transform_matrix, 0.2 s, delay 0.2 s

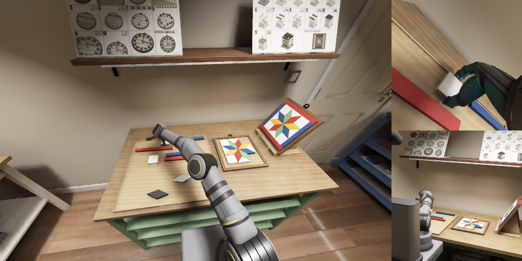R 672 272 32, 5 -1 -100, 100 -5 6, 51, tips 13 8 105, 20 72 105, 6 72 105. Base. Camera 25 149 644, 76 -10 -64, -12 -99 0
matrix: 0.052 0.997 0.055 0.672 0.999 -0.052 -0.007 0.272 -0.004 0.055 -0.998 0.032; gripper: 0.051; thumb: 0.013 0.008 0.105; index: 0.020 0.072 0.105; middle: 0.006 0.072 0.105
base: 0.000 0.000 0.000

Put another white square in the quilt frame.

matrix: 0.053 0.997 0.055 0.671 0.999 -0.052 -0.007 0.249 -0.004 0.056 -0.998 0.061; gripper: 0.037; thumb: 0.013 0.018 0.104; index: 0.020 0.067 0.105; middle: 0.006 0.066 0.104
